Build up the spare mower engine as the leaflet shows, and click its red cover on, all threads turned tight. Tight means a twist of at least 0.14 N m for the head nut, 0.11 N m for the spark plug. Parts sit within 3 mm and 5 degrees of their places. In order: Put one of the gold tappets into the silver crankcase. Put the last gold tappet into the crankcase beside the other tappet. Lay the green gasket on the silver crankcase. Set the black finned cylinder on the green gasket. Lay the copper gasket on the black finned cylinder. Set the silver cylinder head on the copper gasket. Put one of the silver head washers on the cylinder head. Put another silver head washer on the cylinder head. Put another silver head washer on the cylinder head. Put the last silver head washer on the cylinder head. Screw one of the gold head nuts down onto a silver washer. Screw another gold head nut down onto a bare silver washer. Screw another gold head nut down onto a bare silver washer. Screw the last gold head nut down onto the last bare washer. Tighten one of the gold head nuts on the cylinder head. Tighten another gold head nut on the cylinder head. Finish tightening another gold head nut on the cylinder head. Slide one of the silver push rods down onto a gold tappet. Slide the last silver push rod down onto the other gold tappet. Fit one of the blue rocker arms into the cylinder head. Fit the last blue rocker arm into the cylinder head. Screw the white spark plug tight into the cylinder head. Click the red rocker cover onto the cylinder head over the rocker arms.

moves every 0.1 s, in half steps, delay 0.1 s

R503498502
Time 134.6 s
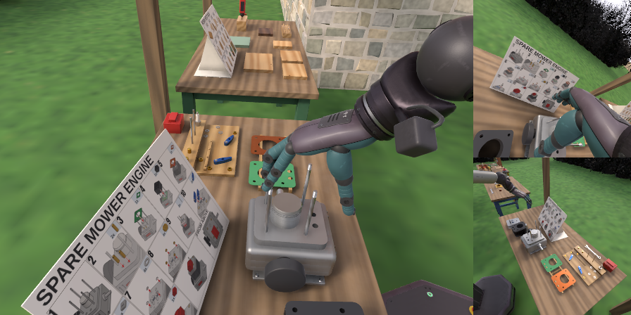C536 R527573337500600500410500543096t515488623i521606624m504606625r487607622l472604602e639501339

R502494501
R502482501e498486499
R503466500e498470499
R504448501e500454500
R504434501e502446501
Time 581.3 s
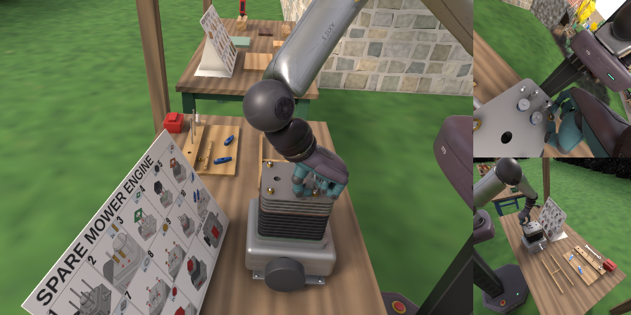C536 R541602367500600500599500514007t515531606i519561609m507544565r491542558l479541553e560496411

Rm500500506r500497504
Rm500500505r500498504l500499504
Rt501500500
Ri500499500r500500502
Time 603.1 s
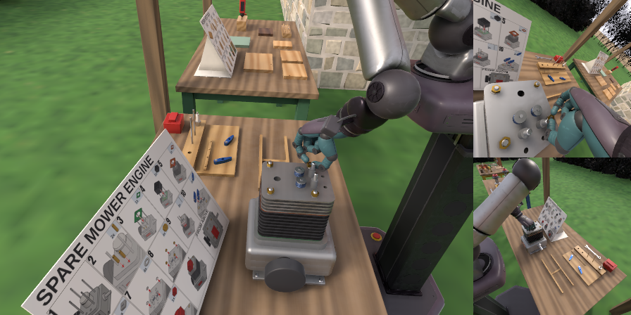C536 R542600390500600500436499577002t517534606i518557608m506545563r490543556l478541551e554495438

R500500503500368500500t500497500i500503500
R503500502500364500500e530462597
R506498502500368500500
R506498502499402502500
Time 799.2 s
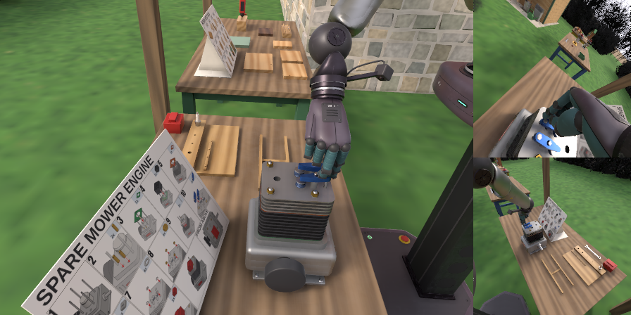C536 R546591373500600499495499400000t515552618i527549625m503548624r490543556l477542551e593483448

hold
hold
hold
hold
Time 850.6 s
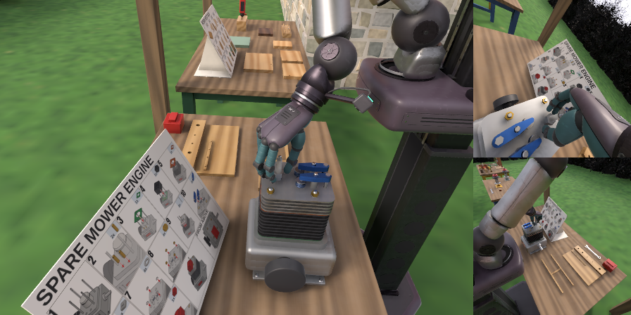C536 R524596380500600501421501439028t516525624i524568625m507568625r490540566l478539559e543481460

R496494499494366501500e542446422
R496492499496366499500
R498494506498394499500
R499496509501436498500t499501500
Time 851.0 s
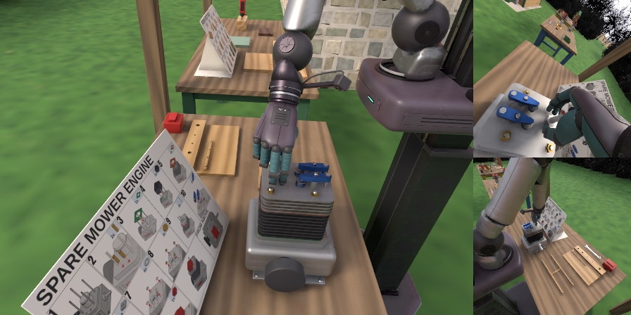C536 R524596379499600499484499401028t516525624i524568625m507568625r490540566l478539559e550474453

hold
hold
R500498503
hold
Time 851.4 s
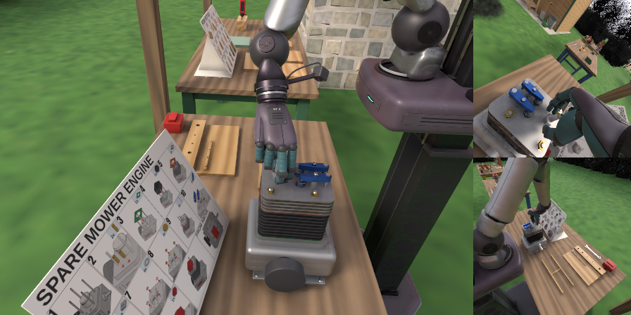C536 R524596380500600500512500401027t515525624i524568625m507568625r490540566l478539559e549474448

Rt500504500i500495500m500495500
hold
Rt500504500i500495500m500495500
Rt500504500i500495500m500494500
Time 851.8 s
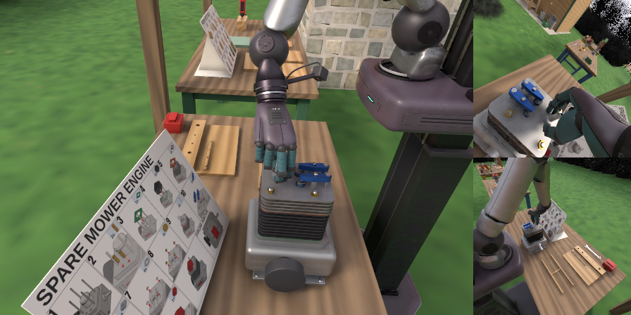C536 R524596380500600500512500401021t515528624i524564625m507565626r490540566l478539559e549474448

Ri500495500m500494500
Rt500501500i500499500m500498499
Rt501508497i499496498m499496497r500500499l500500499
Rt501516495i498493497m499493496r500500497l501500497
R502498501500516500500t502520494i498491497m499490496
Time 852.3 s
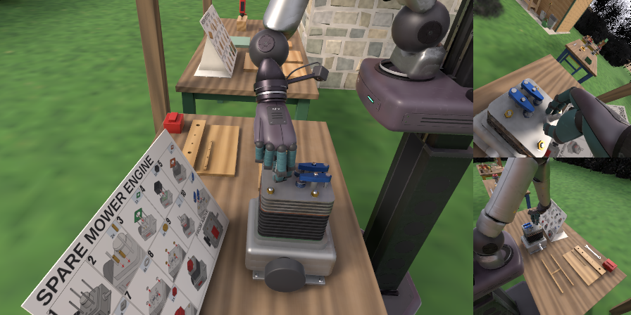C536 R524596380500600500512500401016t515530624i524561625m506562625r490540565l478539559e549474448

R501498498498558499500t502518494r500500497
R501498498499598502500i499491497r500500497l501501497
R503500502500622500500e483528591
R504500505503630500500t500520494i499493498m500493497r500500497e472538575
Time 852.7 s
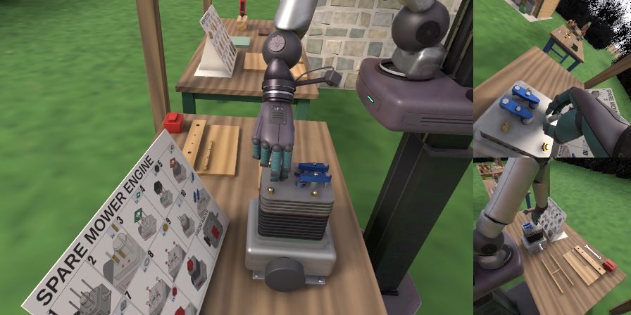C536 R523596379500600499480499402014t516530624i523559625m506560625r490540561l479540555e550473452

R502498504500634500500t500520493r500501497l500500498e464540531
R502498504499640502500
R502498504499646502500e461528431
R503498502500648503500t501518494m499490496r500501498l500501498
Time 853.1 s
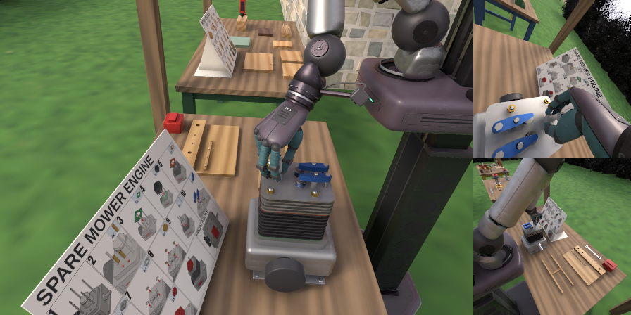C536 R523596380501600500419500441014t515531624i524559625m506561625r490541558l479540553e545479459

R503498502502648501500
R503498502502648501500e470536383
R503498502502648501500m500491496r499501499l500501499
R505498503502648501500
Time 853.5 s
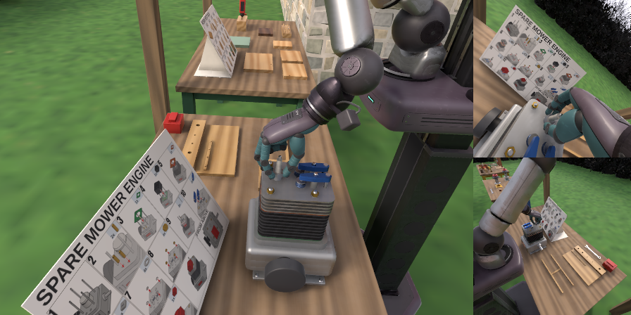C536 R523596380500600499402501518013t515531624i524559625m506561625r490542556l479541551e540483443

R505498503503646500500
R506498502503646500500
R506498502503646500500
R506498502501646498500
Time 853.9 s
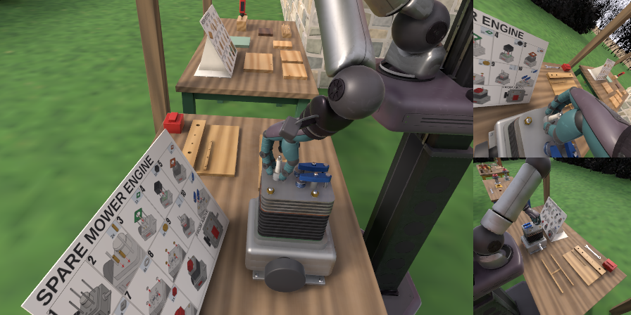C536 R523596380500600499446500584013t515531624i524559625m506561625r490542556l478542551e536490429

R506498502501646498500
R504498501501646498500
R504498501501646498500e467550526
R504498501500638500500
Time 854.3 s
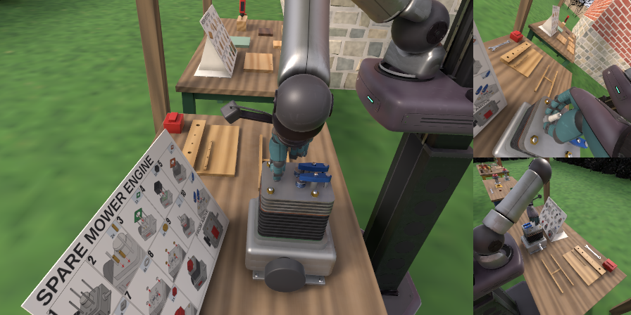C536 R523596380500600500524500597013t516532624i524559625m506561625r490542556l478542551e532497425

R504498501500600500500t499515496i499494498m500492497r500501500
R504498501500558500500t498513496i499495498m500493497
Rt498512496
Rt498513496
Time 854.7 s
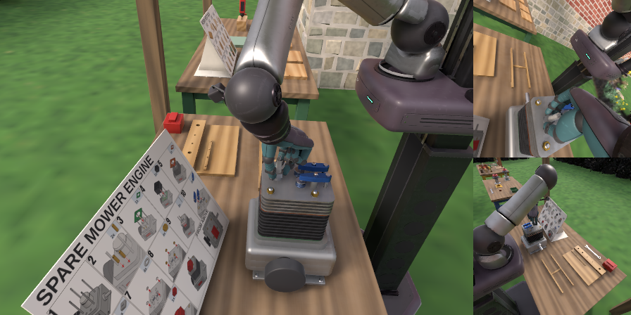C536 R523596380500600501569499573014t516531624i524560625m506562625r490543556l478542551e529502430

Rt499515495i498494498m500492497
Rt499517494i498493497m499491496
Rt499509498i499496499m500495498
Rt500499500i501500500m499500500
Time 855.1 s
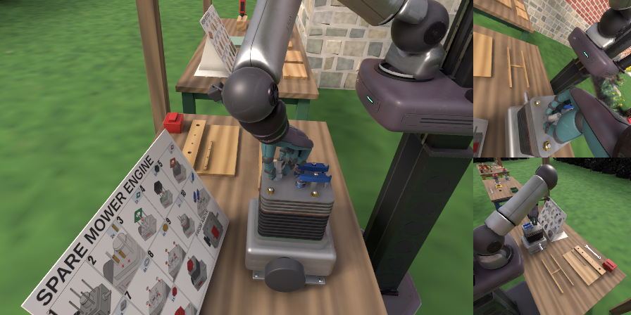C536 R523596380500600501572499570014t516532624i524560625m506562625r490543556l478542551e529502431

Rt500497500i500502500m500502500
Rt500496500i500504500m500504500
Rt499495500i500507500m500506500r500499502l500499501
Ri499507500r500500504l501498505
Rt499498500r500499504l500499504
